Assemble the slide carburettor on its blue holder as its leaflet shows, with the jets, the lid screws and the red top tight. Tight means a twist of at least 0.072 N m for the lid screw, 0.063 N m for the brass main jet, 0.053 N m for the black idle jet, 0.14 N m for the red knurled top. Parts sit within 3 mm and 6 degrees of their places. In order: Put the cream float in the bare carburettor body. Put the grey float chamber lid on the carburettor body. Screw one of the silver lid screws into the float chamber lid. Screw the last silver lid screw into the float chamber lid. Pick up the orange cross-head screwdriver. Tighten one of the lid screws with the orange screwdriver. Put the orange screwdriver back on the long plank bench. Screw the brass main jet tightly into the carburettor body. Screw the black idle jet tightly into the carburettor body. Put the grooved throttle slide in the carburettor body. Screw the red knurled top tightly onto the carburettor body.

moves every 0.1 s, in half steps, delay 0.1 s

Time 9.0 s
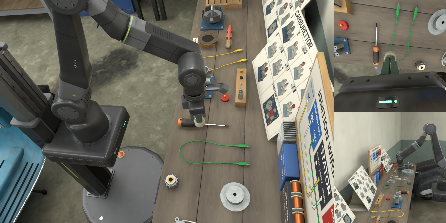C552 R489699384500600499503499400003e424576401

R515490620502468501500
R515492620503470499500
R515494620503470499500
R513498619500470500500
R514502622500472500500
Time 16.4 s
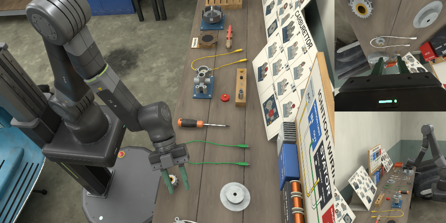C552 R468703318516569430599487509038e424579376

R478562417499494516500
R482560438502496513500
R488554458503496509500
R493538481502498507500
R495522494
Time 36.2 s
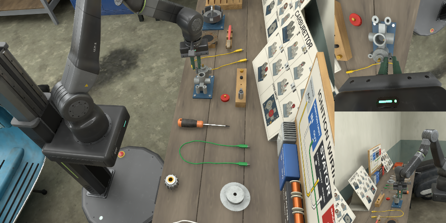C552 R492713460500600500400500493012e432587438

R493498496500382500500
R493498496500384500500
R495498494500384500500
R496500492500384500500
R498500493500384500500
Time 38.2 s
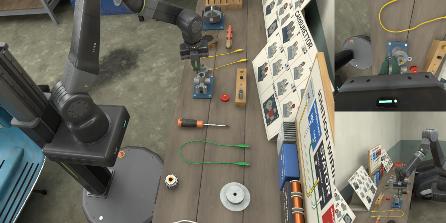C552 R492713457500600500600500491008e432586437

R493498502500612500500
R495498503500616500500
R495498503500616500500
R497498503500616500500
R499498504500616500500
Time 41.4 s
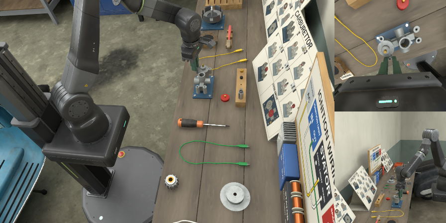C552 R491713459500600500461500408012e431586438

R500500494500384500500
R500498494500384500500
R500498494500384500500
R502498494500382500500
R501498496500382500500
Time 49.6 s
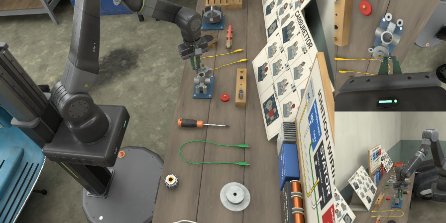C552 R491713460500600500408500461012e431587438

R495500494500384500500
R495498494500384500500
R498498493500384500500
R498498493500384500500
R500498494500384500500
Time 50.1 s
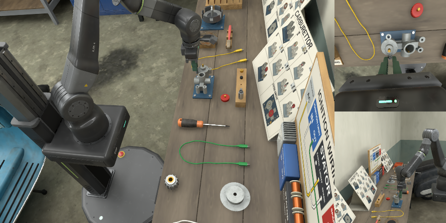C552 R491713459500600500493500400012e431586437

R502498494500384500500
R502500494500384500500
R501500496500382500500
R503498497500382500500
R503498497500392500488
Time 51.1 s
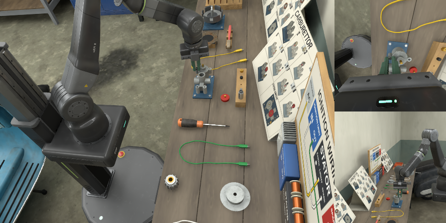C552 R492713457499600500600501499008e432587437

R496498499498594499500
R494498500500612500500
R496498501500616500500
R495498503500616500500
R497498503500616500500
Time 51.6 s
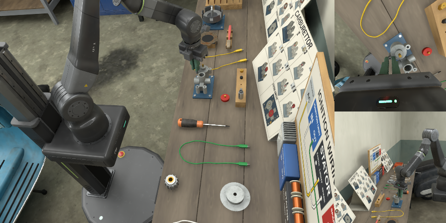C552 R491713458500600500569500427008e432586437

R497498503500616500500
R499498504500616500500
R499498504500618500500
R501498503501618498500
R501498503501616498500
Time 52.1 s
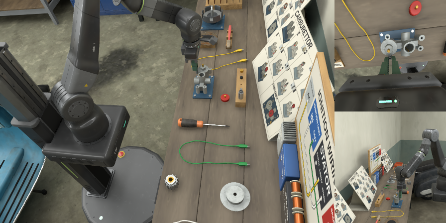C552 R491713459500600500466500406008e431586438

R502498501500616500500
R502498501500616500500
R502498501500616500500
R503498499500616500500
R503498499500608500514
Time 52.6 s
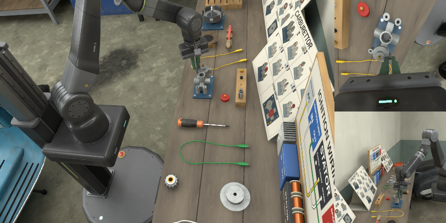C552 R492713460500600500401500487008e432587438

R501498498501568498504
R499498497501524498500
hold
hold
R501498498
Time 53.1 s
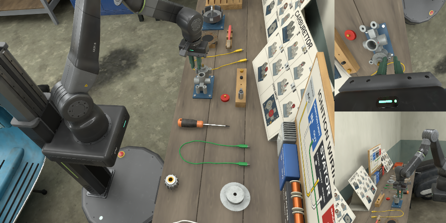C552 R492713460500600500408500539012e432587438

R498498499500492500500
R496498499500452500500
R494498498500408500500
R492498498500386500500
R492498498500384500500
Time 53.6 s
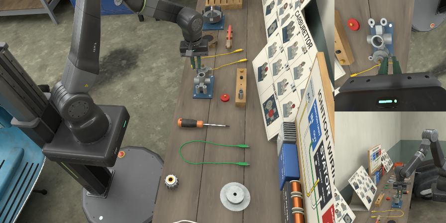C552 R492713460500600500400500504012e432587438

R492498498500384500500
R495500496500384500500
R495500494500384500500
R496498492500384500500
R498498493500382500500
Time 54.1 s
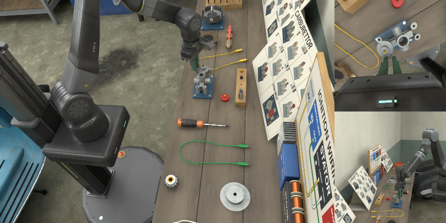C552 R491713459500600500451500413012e431586438

R500498494500382500500
R500498494500384500500
R500498494500384500500
R502500494500384500500
R501500496500384500500
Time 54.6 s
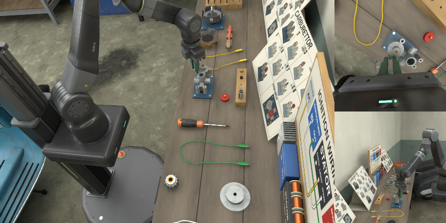C552 R491713458500600500556500417012e431586437

R503498497500384500500
R503498497500392500488
R501498498500432500500
hold
hold
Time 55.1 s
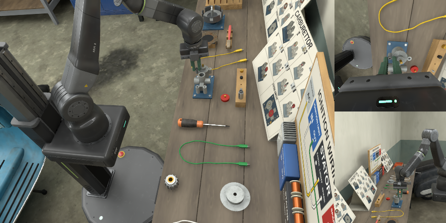C552 R492713457500600500600500497012e432587437

hold
hold
R499498497500508500500
R496498499500548500500
R496498499500592500500
R494498500500612500500
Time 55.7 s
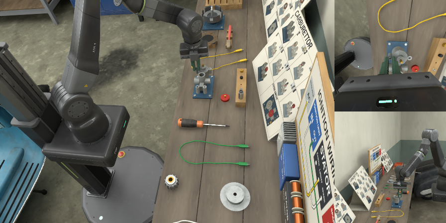C552 R492713457500600500599500483008e432586437

R496498501501616498500
R495498503501616498500
R495498503500616500500
R497498503500616500500
R497498503500616500500
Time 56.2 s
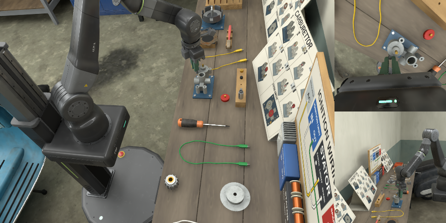C552 R491713458500600500531500405008e431586437

R499498504500616500500
R499498502500616500500
R501498503501618498500
R501498503501618498500
R502498501500616500500
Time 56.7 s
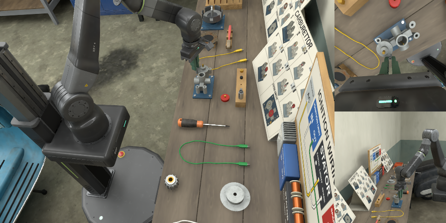C552 R491713460500600499429500429008e432587438

R502498501500616500500
R503498499501616498500
R503498499501608498515
R501498498500568500504
R499498497500524500500
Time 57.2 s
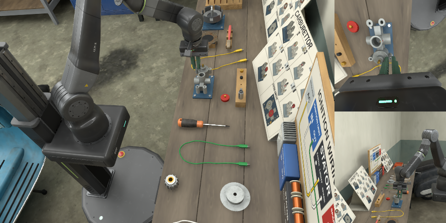C552 R492713460500600500404500529008e432587438

R498498499
hold
hold
hold
hold
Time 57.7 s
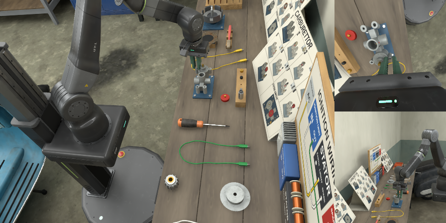C552 R492713460500600500408500539012e432587438

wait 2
R496498499500452500500
R494498498500402500500
R492498498500384500500
R493498496500384500500
R493498496502384501500
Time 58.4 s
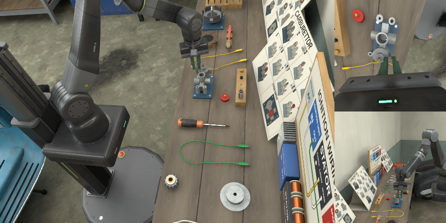C552 R492713460500600499402500482012e432587438

R495498494502384501500
R495498494500384500500
R495498494500384500500
R497498495500384500500
R500500494500384500500
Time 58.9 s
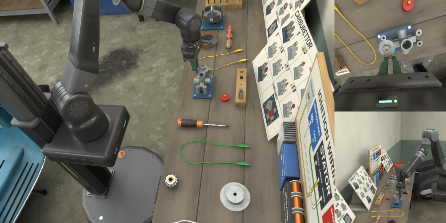C552 R491713459500600500472500404012e431586437

R500500494500382500500
R500498494500382500500
R502498494500384500500
R502498494500384500500
R503498497500384500500
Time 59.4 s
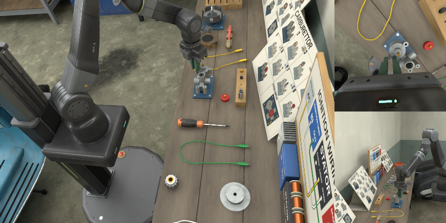C552 R491713458500600500573500432012e432586437

R503498497500392500488
R501500498500432500500
hold
hold
R499498497
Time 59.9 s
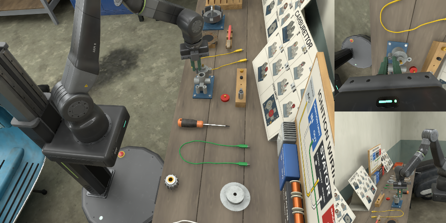C552 R492713457500600500600500499012e432587437

R499498497501500498500
R499498497501508498500
R496498499500548500500
R496498499500592500500
R494498500500612500500
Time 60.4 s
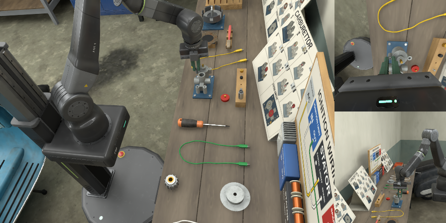C552 R492713457500600500599500483008e432586437

R496498501500616500500
R496498501500616500500
R495498503500616500500
R497498503500618500500
R497498503500618500500
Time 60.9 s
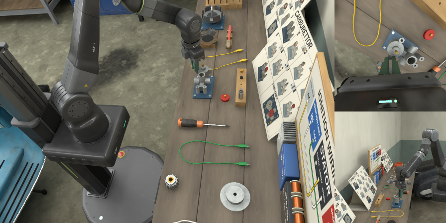C552 R491713458500600500532500405008e431586437

R499498502500616500500
R499498502500616500500
R501498503500616500500
R502498501500616500500
R502496501500616500500
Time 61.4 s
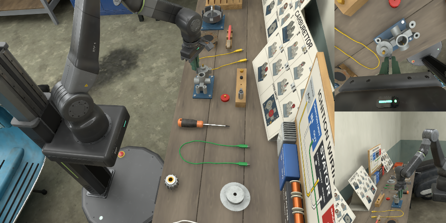C552 R491713460500600500429500429008e432587438

R503496499498616499500
R503496499498616499500
R503496499501610498515
R501496498501568498504
R499496497500524500500
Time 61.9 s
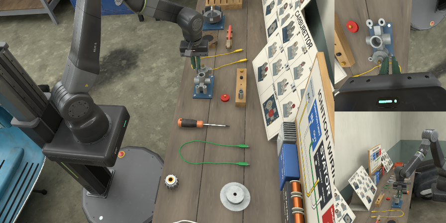C552 R492713460500600500404500529008e432587438

hold
hold
hold
R498500499500492500500
R496500499500450500500
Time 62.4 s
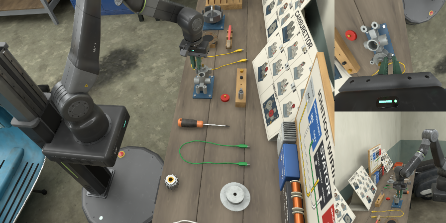C552 R492713460500600500408500539012e432587438

R494498500501406498500
R494498498501388498500
R493498496500384500500
R493498496500384500500
R495498496500384500500
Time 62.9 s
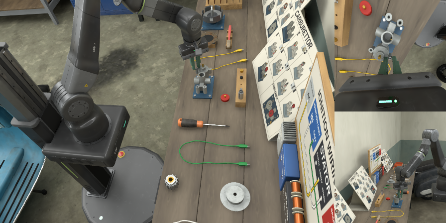C552 R491713460500600500408500461012e432587438

R495500494500384500500
R496500492500384500500
R498498493500384500500
R498498493500382500500
R500498494500382500500
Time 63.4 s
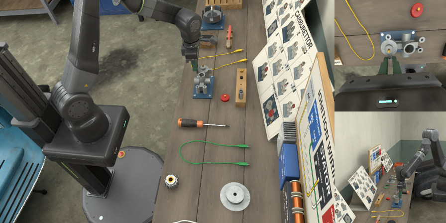C552 R491713458500600500493500400012e431586437

R500498494500384500500
R501498496500384500500
R503498497500384500500
R503500497500384500500
R503500497500392500488
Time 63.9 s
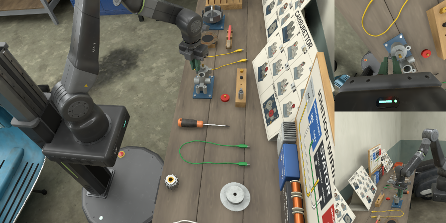C552 R491713458500600500586500449012e432586437

R501498498501432498500
R499498497501476498500
hold
R499498497500508500500
R496498499500550500500
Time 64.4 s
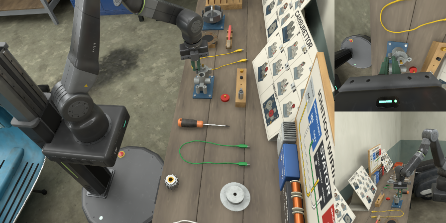C552 R492713457500600500600500499008e432586437

R494498498500594500500
R494498500500612500500
R496498501500616500500
R496498501500616500500
R495498503500616500500
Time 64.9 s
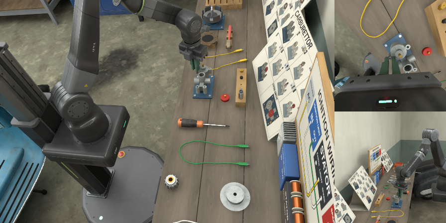C552 R491713458500600500569500427008e432586437

R497498503500616500500
R497498503500616500500
R499498502500616500500
R499498502500618500500
R501498503500618500500
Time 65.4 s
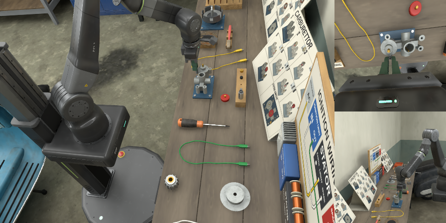C552 R491713459500600500467500406008e431586438

R502498501500616500500
R502498501501616498500
R503498499501616498500
R503496499500616500500
R503496499500608500515
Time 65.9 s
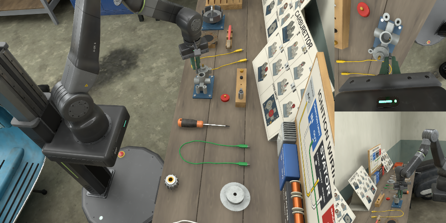C552 R492713460500600500401500487008e432587438

R501496498500568500504
R499496497500524500500
hold
R501498498
hold
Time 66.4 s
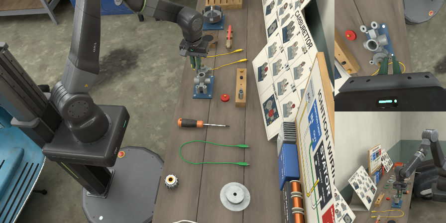C552 R492713460499600500408499539012e432587438

hold
hold
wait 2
R496498499500452500500
R494498498500402500500
R492498498501384498500
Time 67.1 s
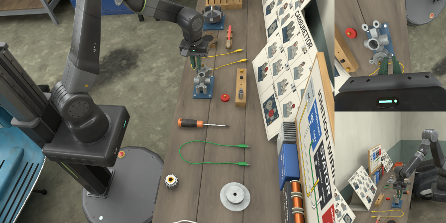C552 R492713460499600500403500525012e432587438

R492498498501384498500
R493498496500384500500
R495500496500384500500
R497500495500384500500
R497498495500384500500
